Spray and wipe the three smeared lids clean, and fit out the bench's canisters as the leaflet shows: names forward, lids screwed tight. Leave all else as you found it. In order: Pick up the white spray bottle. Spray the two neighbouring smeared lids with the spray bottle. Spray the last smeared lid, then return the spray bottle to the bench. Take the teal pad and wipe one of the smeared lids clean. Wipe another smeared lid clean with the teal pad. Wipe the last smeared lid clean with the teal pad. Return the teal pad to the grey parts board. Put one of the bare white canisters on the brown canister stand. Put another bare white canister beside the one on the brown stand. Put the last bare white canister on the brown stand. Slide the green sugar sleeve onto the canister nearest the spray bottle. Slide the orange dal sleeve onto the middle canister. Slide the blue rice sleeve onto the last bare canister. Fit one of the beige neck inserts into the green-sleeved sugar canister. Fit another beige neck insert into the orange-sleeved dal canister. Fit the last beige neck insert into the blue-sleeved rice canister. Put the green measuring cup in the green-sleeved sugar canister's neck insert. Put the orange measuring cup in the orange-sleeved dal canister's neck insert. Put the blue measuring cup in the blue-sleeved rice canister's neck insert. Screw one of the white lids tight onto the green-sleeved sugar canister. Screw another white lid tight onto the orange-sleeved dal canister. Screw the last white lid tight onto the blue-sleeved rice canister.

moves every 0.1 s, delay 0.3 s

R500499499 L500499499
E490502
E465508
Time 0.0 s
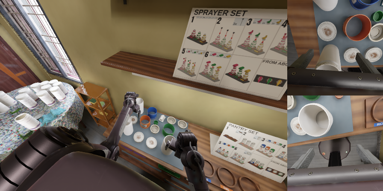C544 R550666293500600500586500449110e551628204 L479673371500600500586500449110e458625283 E530544

R500500498 E432516
E403524
E389527
E394525
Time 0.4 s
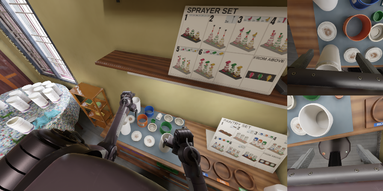C545 R545666297500600500590500456110e553628208 L468673369500600500590500456110e454625279 E526545

E419519
hold
hold
hold
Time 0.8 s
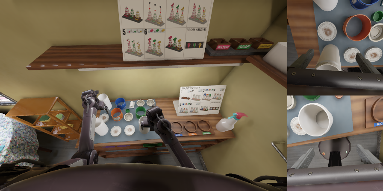C551 R511664311500600500600500500110e557626235 L411670342500600500600500500110e437623256 E500551

hold
hold
hold
hold
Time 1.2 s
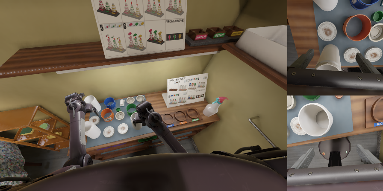C552 R502664312500600500599500511110e557625242 L399670332500600500599500511110e435622249 E493553

R497491499504500501500 L510491498505496501500
R493483499507499501500 L518484497510491502500
R491487497509499501500 L524482495513489503500
R490497496509499501500 L525484495513489503500
R500506497509499502500 L526486496512489503500
R512512498509498502500 L526487497512489503500
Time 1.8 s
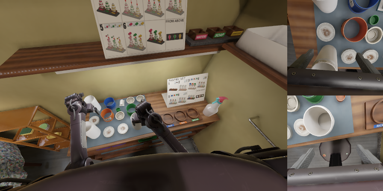C553 R500660312499600505599500512110e559625242 L403667331499600507598500518110e438624244 E493553

R520513498510498502500 L527488497513489504500
R523511500510499502500 L528489496513489504500
R525509500510499502500 L529491496512488504500
R526507501510499501500 L530494497511488504500
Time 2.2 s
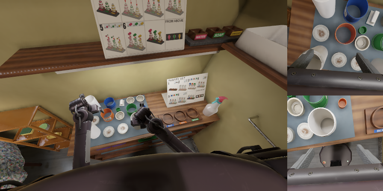C552 R500662311497598519599500514110e570624243 L413660330491596525594500534110e442625231 E493553

R524506501509499501500 L527502499510489503500
R520505502508499502500 L522508501509490503500
R512503500 L513507500505494502500
R505501499
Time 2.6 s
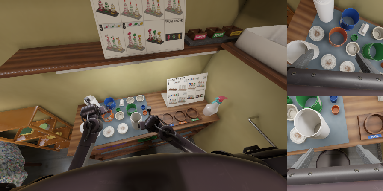C552 R510666312495594534599500516110e588618243 L426657329479589540586498551110e427623221 E493553

hold
R500499498
hold
hold
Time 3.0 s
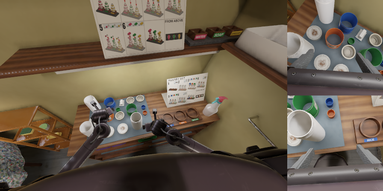C552 R516668312493591540599501517110e597613243 L431659329472585545581496559110e415619225 E493553

L501499499
L501499498
hold
hold
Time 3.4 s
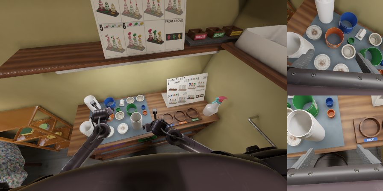C552 R516668312493591540599500517110e597613243 L431659329472585545581496558110e415619225 E493553

hold
B500499498
B501498493
B503495485
B504492477
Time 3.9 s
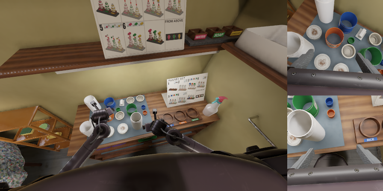C552 R516668312493591540599500516110e597613243 L432659328473585545581496558110e415619225 E493553

B505489469
B507487461
B508485454
B509483448
